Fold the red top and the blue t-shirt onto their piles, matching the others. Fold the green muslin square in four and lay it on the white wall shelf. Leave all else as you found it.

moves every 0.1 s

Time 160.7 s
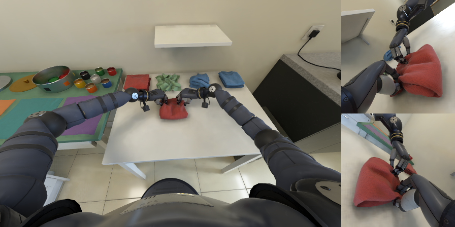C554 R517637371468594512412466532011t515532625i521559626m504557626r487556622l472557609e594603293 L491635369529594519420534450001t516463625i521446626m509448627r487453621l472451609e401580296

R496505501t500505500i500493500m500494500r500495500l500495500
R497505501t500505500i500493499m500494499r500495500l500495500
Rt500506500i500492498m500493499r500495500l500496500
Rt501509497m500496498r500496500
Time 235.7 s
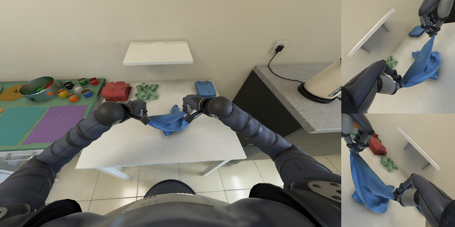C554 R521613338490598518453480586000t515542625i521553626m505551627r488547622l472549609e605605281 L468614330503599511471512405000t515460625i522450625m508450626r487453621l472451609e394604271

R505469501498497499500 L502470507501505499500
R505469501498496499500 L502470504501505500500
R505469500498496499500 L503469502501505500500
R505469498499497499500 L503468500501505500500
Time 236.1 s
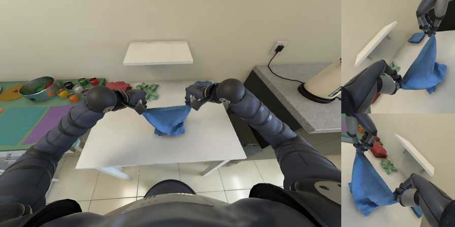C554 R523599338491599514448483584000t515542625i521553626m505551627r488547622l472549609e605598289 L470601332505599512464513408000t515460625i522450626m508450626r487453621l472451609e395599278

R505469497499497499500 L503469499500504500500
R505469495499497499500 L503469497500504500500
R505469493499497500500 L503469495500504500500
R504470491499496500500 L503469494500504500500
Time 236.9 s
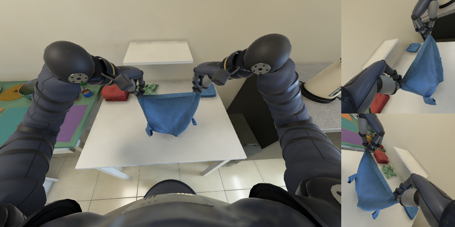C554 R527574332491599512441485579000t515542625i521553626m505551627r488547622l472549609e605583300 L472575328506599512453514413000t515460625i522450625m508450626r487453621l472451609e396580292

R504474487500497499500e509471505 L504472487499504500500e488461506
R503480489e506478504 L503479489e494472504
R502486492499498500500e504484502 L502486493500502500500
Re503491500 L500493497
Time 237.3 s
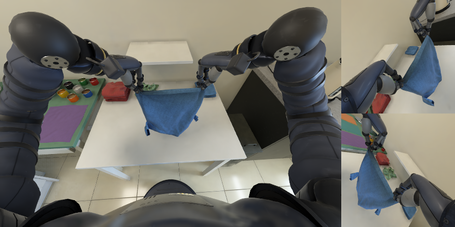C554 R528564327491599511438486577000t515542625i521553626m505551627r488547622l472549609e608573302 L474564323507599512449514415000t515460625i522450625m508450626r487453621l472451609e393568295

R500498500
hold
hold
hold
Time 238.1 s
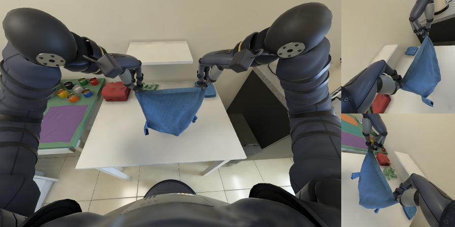C554 R528564326491599510437486577000t515542625i521553626m505551627r488547622l472549609e608572301 L474564323507599512449514415000t515460625i522450625m508450626r487453621l472451609e394568295

hold
hold
hold
hold
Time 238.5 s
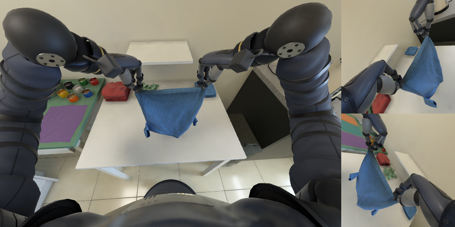C554 R528564326491599510437486577000t515542625i521553626m505551627r488547622l472549609e608572301 L474564323507599512449514415000t515460625i522450625m508450626r487453621l472451609e394568295

hold
hold
hold
hold
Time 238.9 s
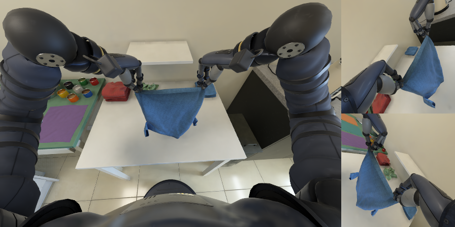C554 R528564326491599510437486577000t515542625i521553626m505551627r488547622l472549609e608572301 L474564323507599512449514415000t515460625i522450625m508450626r487453621l472451609e394568295

hold
hold
hold
hold
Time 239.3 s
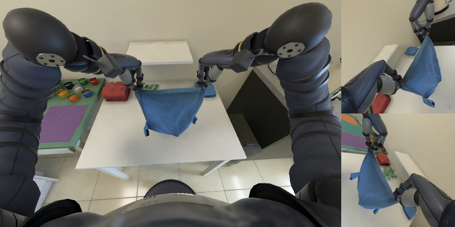C554 R528564326491599510437486577000t515542625i521553626m505551627r488547622l472549609e608572301 L474564323507599512449514415000t515460625i522450625m508450626r487453621l472451609e394568295

hold
hold
hold
hold
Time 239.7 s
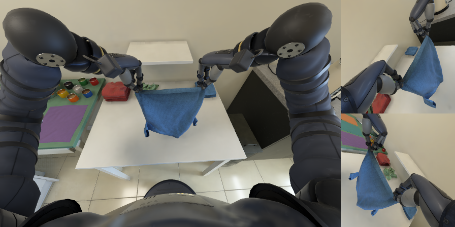C554 R528564326491599510437486577000t515542625i521553626m505551627r488547622l472549609e608572301 L474564323507599512449514415000t515460625i522450625m508450626r487453621l472451609e394568295

hold
hold
hold
hold
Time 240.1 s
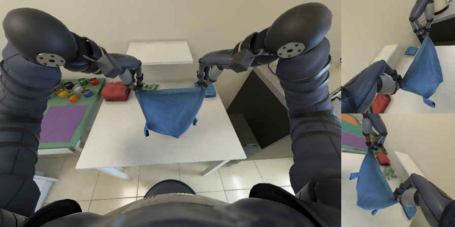C554 R528564326491599510437486577000t515542625i521553626m505551627r488547622l472549609e608572301 L474564323507599512449514415000t515460625i522450625m508450626r487453621l472451609e394568295

hold
hold
hold
hold
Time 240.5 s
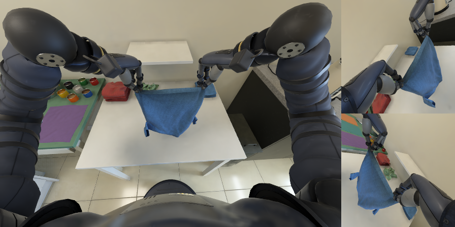C554 R528564326491599510437486577000t515542625i521553626m505551627r488547622l472549609e608572301 L474564323507599512449514415000t515460625i522450625m508450626r487453621l472451609e394568295

R500500499500503500500 L500500499499500500500
R500500499499506499500e501491502 L500501499499499500500
R500501499497510499500e503483502 L500501499499498501500
R500502499496513499500e504479502 L500502499498498501500e498492500
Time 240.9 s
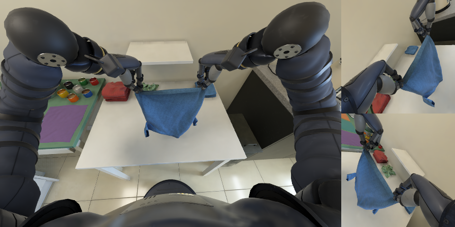C554 R528564326493599508447489584000t515542625i521553626m505551627r488547622l472549609e609568302 L474564322506599510450512414000t515460625i522450625m508450626r487453621l472451609e394568295

R500502499496515499500e502478504 L501502499498498501500e496489499
R500502499496516499500e499477505 L500502498497498501500e497489499
R500502499495517499500e497478506 L500502498497498502500e497490500
R500502499495517498500e495479507 L500502498498498502500
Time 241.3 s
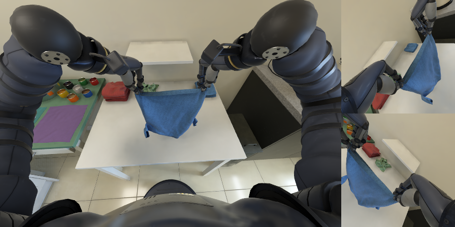C554 R528565325496600503468496595000t515542625i521553626m505551627r488547622l472549609e609559304 L474565322504600506453507412000t515460625i522450625m508450626r487453621l472451609e393563295

R500502499496516498500e494478506 L500503498498498501500e498491499
R500502498496516499500e494478505 L500503498497497501500e497489499
R500502498495517499500e493479505 L500502499497497501500
R500502499495517498500e492477505 L500502499498498501500
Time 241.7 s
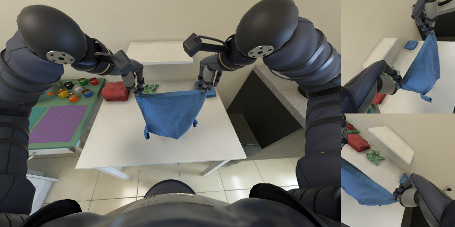C554 R528566325498600497493503600000t515542625i522553626m505551627r488547622l472549609e606550306 L474566321502600503456503410000t515460625i522450625m508450626r487453621l472451609e392559295

R500502499496516498500e493479504 L500502499498498501500e502496501
R500502499496514499500e494481502 L500502499498498501500e501492500
R501502499497511499500e496485501 L500502498498498501500e498490499
R501501499498508499500 Le497492498
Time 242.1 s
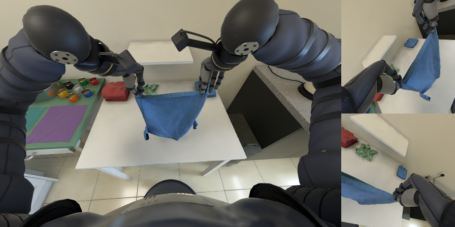C554 R529567324499600492512508599000t515543625i522553626m505551627r488547622l472549609e603542307 L474567320500600500459500409000t515460625i522450625m508450626r487453621l472451609e392557295

Re498493500
hold
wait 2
L500500500
hold
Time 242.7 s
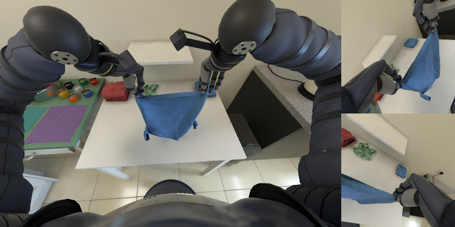C554 R529567324499600491514509599000t515543625i522553626m505551627r488547622l472549609e603540307 L474568320501600500459500409000t515460625i522450625m508450626r487453621l472451609e391556295

hold
hold
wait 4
R500500498500498500500 L500502496500501501500
R500500497500496500500e505496496 L500505492500503501500
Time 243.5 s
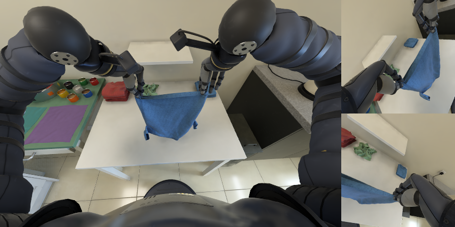C554 R529567324499600491512509599000t515543625i522553626m505551627r488547622l472549609e603540307 L474568320500600500458500409000t515460625i522450626m508450626r487453621l472451609e392556295

R500501495500493500500e510492492 L501510487500505500500
R501501492501491500500e513488488 L501514484500506500500
R501502491501489501500e514490486 L501517486499507500500
R500503492501488501500 L501518490499508500500
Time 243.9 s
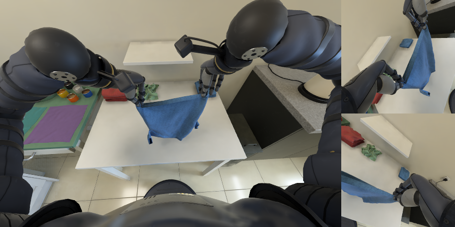C554 R529568321500600492500508600000t515543625i522553626m505551627r488547622l472549609e608536303 L475573314500600500451500413000t515460625i522450626m508450626r487453621l472451609e389560293

R501504493500487500500 L500521495500506500500
R501505494500487500500 L500524499500504500500
R500507494500488500500 L500525500
R500508495501488500500 L499523500500502500500
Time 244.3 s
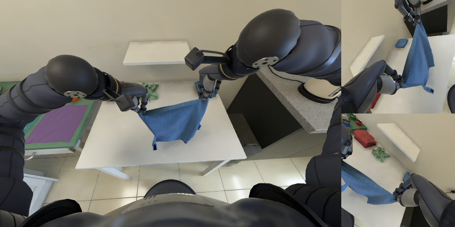C554 R529570318501600493481507598000t515543625i522553626m505551627r488547622l472549609e612539299 L475583313500600499445499416000t515460625i522450626m508450626r487453621l472451609e387566289

R501508496501488501500 L499520502500500500500
R501508496501488501500 L499518506500498500500
R501509497501487500500 L499516512500496500500
R501511499500487500500 L498515516500496500500
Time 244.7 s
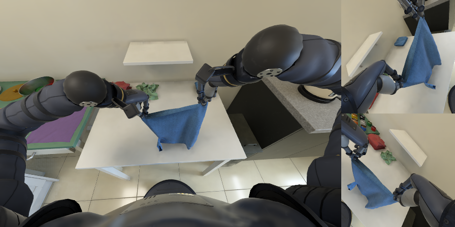C554 R529574317502600495463506593000t515543625i522553626m505551627r488547622l472549609e616543296 L474591316500600499447499415000t515460625i522450626m508450626r487453621l472451609e386571287

R500514500500488500500 L498513521500496500500
R500517500500488500500 L498513524500496501500
R501522500500488500500 L497513525501496501500
R501525500500488500500 L497513525501496500500
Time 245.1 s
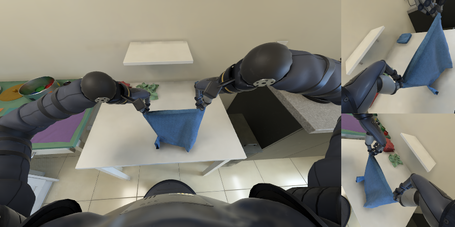C554 R529580317503600495449506586000t515543625i522553626m505551627r488547622l472549609e620549293 L474596324500600499451499413000t515460625i522450626m508450626r487453621l472451609e387574287

R501524503t505538479 L498514524500496500500
R500521507 L498514522500496500500
R500519516500501500500 L497515521501496500500
R499518523500502500500 L497516519501497500500
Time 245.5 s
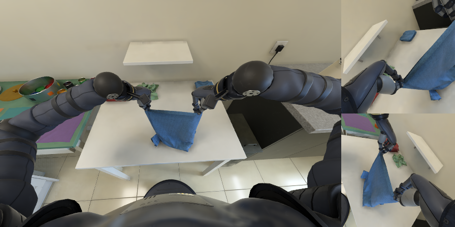C554 R528590319503600495442506581000t515543625i522553627m505551627r488547622l472549609e621554292 L473602333500600499456499410000t516460625i522450626m508450626r487453621l472451609e389577287

R499517528500503500500 L498517518500497500500e503504501
R499517531500503500500 L498517518500497501500
R499518531500503500500 L498516517501497501500
R499519529500504500500 L498517517501498500500
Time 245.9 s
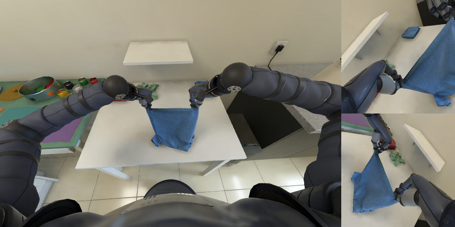C554 R528598332503600495445506583000t515543625i522553626m505551627r488547622l472549609e618558295 L473610341500600499460499408000t515460625i522450626m508450626r487453621l472451609e391580288

R499519526501504500500 L498517517501497500500
R499520523501503500500 L498518516500497500500
R499521522500503500500 L498518516500498500500
R499522522500504500500 L499518516500498500500
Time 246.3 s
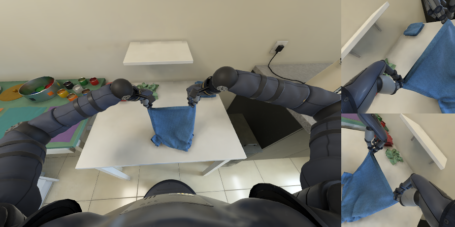C554 R527607343503600495449506586000t515543625i522553626m505551627r488547622l472549609e615563297 L472618348500600499463499407000t515460625i522450626m508450626r487453621l472451609e393583288

R499522521 L499518516501497500500
R499523521501503500500 L498518516501497500500
R499523520501504500500 L498518515
R499524520500504500500 L499518515500498500500
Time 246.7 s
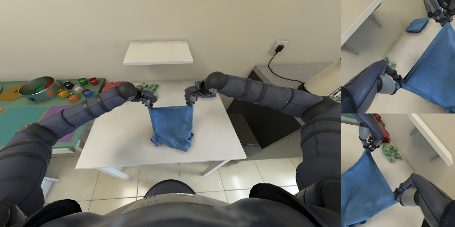C554 R527616351502600495453505588000t515543625i522553626m505551627r488547622l472549609e611568300 L472626355500600499466499406000t515460624i522450626m508450626r487453621l472451609e395586289

R499524520500503500500 L499517516500497500500
R499524521500503500500 L499517516
R499523520500504500500e490508506 L499517516501498500500
R499523520501504500500e489508506 L499518515501498500500
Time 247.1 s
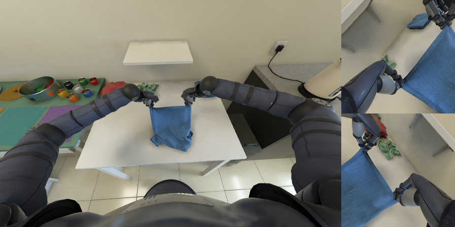C554 R526625359502600494457506590000t515543625i522553626m505551627r488547622l472549609e607572302 L471632361500600499469499405000t515460624i522450626m508450626r487453621l472451609e399589290

R499522521e488509506 L498517516
R499522520500501500500e488509506 L499517516500499500500
R499522521500502500500e487509506 L499517516500498500500
R499522521e486509506 L499517516
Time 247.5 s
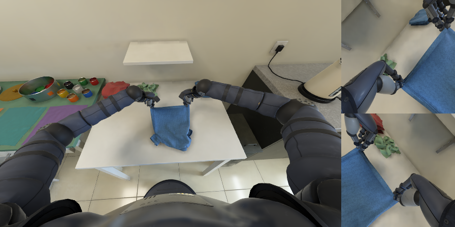C554 R525636369502600494460506591000t515543625i522553626m505551627r488547622l472549609e601576305 L471641369500600499471499404000t515460624i522450626m508450626r487453621l472451609e404591292

R499522520 L498517516501498500500
R499522520501501500500 L498517515
R498522520 L499517515
R499522520501501500500 L499517516500499500500
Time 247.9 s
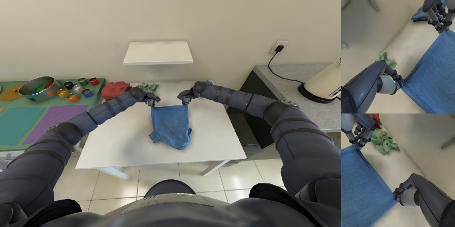C554 R525646378502600495461506592000t515543625i522553626m505551627r488547622l472549609e594580308 L470648376500600499473499404000t515460624i522450626m508450626r487453621l472451609e409593294

R499521519 L499517515500498500500
R499518517500501500500 L499515514
R499514513 L499511510501499500500
R499509509 L499507507
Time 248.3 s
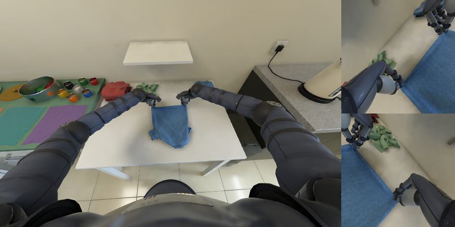C554 R524654385502600494462506592000t515543625i522553626m505551627r488547622l472549609e587583310 L470655382500600499475499403000t515460624i522450626m508450626r487453621l472451609e414595295

R500504504 L500503503
R500501501
hold
R500500500
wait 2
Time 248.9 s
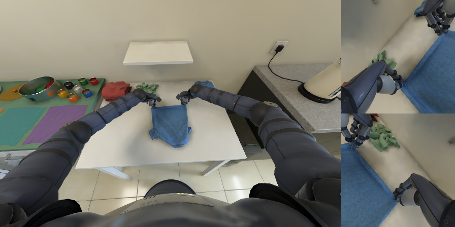C554 R524655386502600495462506592000t515543625i522553626m505551627r488547622l472549609e586584310 L470655383500600500475500403000t516460624i522450626m508450627r487453621l472451609e415595296

R501502500 L499503500
R501505500 L499505500e500499501
R501506500 L499506500
R501506500 L498505500
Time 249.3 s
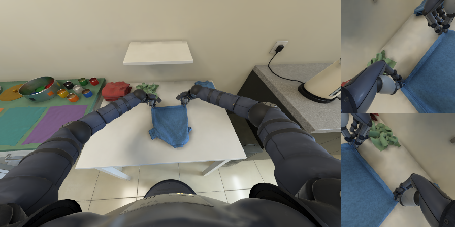C554 R524657386502600495462506592000t515543625i522553626m505551627r488547622l472549609e586585310 L470657383500600500475500403000t516460624i522450626m508450627r487453621l472451609e415595296

L499504499
hold
hold
hold
Rt504531484i498480491m500490494r499503500l500503501 Lt504469484i497518492m497510494r500497501l500497501
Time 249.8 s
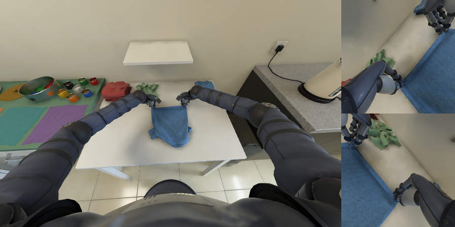C554 R525658386502600495462506592000t515543625i522553626m505551627r488547622l472549609e585585310 L469658383500600500475500403000t516460624i522450626m508450627r487453621l472451609e415595296

Rt502510494i499496497m499503498r500508500l499510501 Lt501489494i498500499m496498498r500489501l499492501
Rt500488499i500511500m499513498r499518500l499516501 Lt500509499i499487500m496486499r500484501l499481501
Rt501483500i500513499m500513499r500515501l500517500 Lt500514500i500483500m498483499r500483500l500485500
Rt500480501i500514499m500515499r501509499l501511499 Lt501516501i500482498m499485499
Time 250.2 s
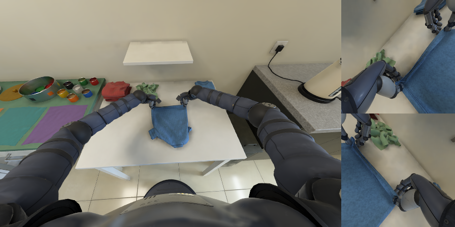C554 R525658386502600495462506592016t515532624i521564626m504563625r487563622l471566610e585585310 L469658383500600500475500403016t515468624i521438626m504436625r487436622l471434610e415595296

Rt500489501i500508499m500507500r501506500l501506499 Lt500510501i500489499m500493500l501495499
Rt500497500i500502500m500503500 L500500500t500503500i500497500
hold
Rm500499500 Lt500499500i500502500
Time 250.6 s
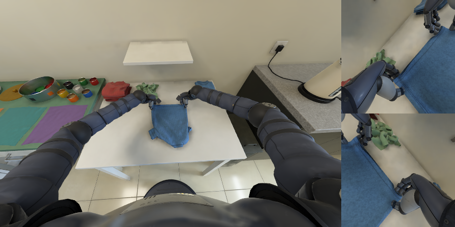C554 R525658386502600495462506592027t515526624i521568626m504568625r488567622l472570609e585585310 L469658383500600500475500403028t515474624i521432625m504432625r487433622l472431609e415595296

Ri500499500
Li500501500
hold
Rt500498500i500502500m500502500r500503500l500502500 Lt500502500i500498500m500498500r500497500l500497500
R500498500l500503500 L500497500
R500495499501500500500m500502500 L500494500
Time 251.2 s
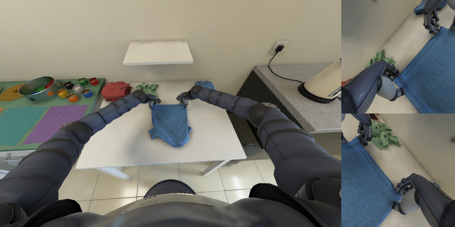C554 R525657386502600495462505592030t515524624i521569626m504569625r488570622l472572609e585585310 L469657383500600500475500403030t515475624i521431625m504430625r487430622l472428609e415595296

R501489499 L500489500t500501500
R501484499501499501500 L500485499500501500500
R502482499502499501500e510490500 L499483498
R501483498502499501500 L498482498500501500500
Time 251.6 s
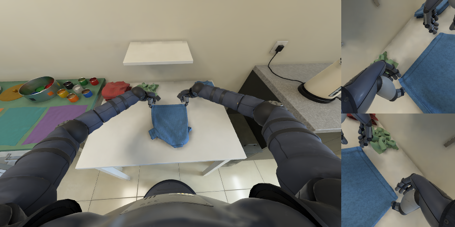C554 R525651386501600498461503592031t515524624i521569626m504570625r488570622l472572609e589583309 L469651382500600500474500403031t515476624i521431625m504430625r487430622l472428609e413593296

R502484497502498501500 L498483498500502500500
R502486497502498501500 L498486497
R504488495502495501500 L497489494500504500500
R506490491501491501500 L496490490500508500500
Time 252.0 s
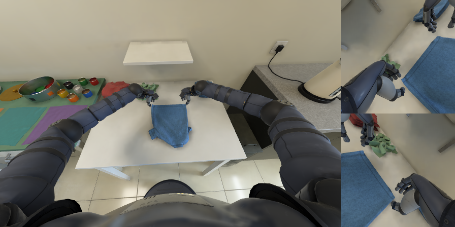C554 R526645384500600501456499590031t515524624i521569626m504570625r488570622l472572609e593580308 L468646380500600500469500405031t515476624i521431625m504430625r487430622l472428609e409591295

R510491484501489501500 L493490482501510499500
R513491478501488501500 L491491475501511499500
R516492473501487501500 L489492468501511499500e469494481
R517493469501487501500 L489493464501511499500
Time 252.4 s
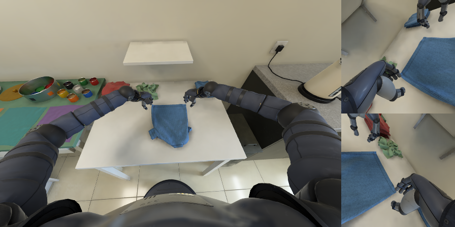C554 R532642375498600502440497580031t515524624i521569626m504570625r488570622l472572609e604577303 L464642369501600502454503411031t515476624i521431625m504430625r487430622l472428609e399589289

R517495468501487501500 L490494463501512499500
R515496468500487501500 L491496463501512499500
R513497470500488501500 L493497465501511499500
R510498472500488501500e518492484 L496499468500510499500
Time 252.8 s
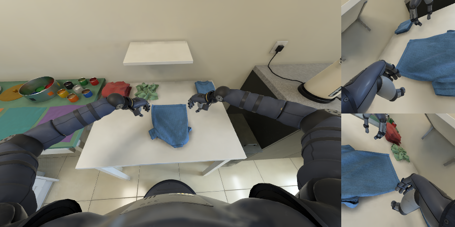C554 R538640361496600503426495567031t515524624i521569626m504570625r488570622l472572609e615575294 L461640354503600504440505420031t515476624i521431625m504430625r487430622l472428609e387587279

R507500474500489501500e515492486 L498500471500509499500
R506500476500490501500 L499501473500509499500
R506502477500490501500 L499501474500508499500
R505502477500489501500 L500502474500508499500
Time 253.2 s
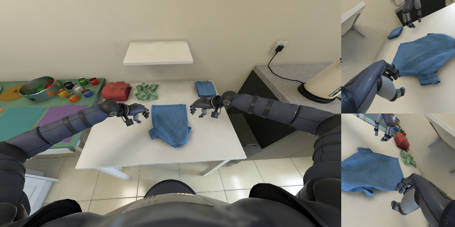C554 R541640352495600503418494557031t515524624i521569626m504570625r488570622l472572609e621572288 L460640343504600504432506427031t515476624i521431625m504430625r487430622l472428609e381585272

R504503477500490501500 L500503475501508499500
R504504478500490501500 L500504476501508499500
R504505479500490501500 L500506476500508500500
R503506481500491501500 L501506478500508500500
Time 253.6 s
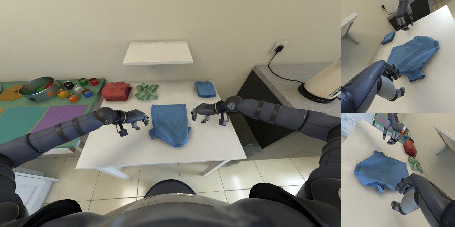C554 R543642342493600503410492542031t515524624i521569626m504570625r488570622l472572609e625572283 L460642331506600505423508437031t515476624i521431625m504430625r487430622l472428609e377584266

R502505484500493501500 L501505483500506499500
R501504489500495501500 L501504488500504499500
R500503494500497500500 L500503493
R500501498 L500501497500501500500
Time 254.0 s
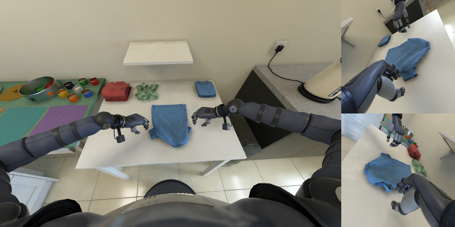C554 R543644338492600503407491536031t515524624i521569626m504570625r488570622l472572609e626572280 L461644327507600505420509441031t515476624i521431625m504430625r487430622l472428609e375584264

hold
hold
R499500500500503500500t500499500i500501500m500501500r500501500l500501500 L502500500500497500500
R498500499500506500500 L503500499499494500500
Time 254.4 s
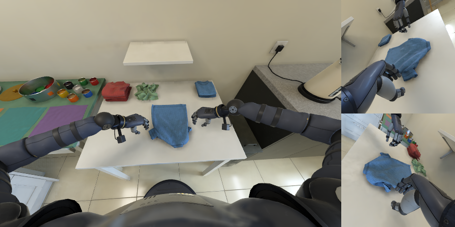C554 R543644337492600503408491537031t515524624i521570626m504570625r488570622l472573609e626572280 L461644327507600505420508440031t515476624i521431625m504430625r487430622l472428609e375584263

R496501499499510499500 L505501498499491501500e502504501
R495501499499514499500t500499500i500501500 L507502498499488501500
R494502499499516499500 L508502498500485501500
R494504498499517499500 L508503498499484501500
